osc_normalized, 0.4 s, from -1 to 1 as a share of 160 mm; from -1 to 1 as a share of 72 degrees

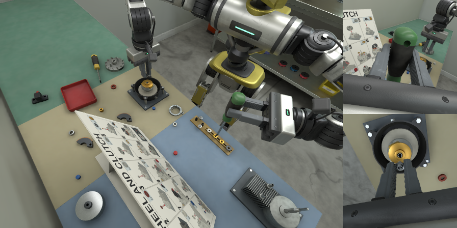R 399 -230 129, 0 0 -100, 98 -19 0, 14. L 455 131 281, 34 -94 -6, -94 -34 0, 31. Base. Camera 742 151 594, -46 -32 -83, -63 77 5

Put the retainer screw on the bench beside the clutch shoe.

[0.000, 0.000, 0.000, -0.002, -0.001, -0.659, 0.81, 0.000, 0.000, 0.000, 0.000, 0.000, 0.000, 1.00, 0.000, 0.000, 0.000]
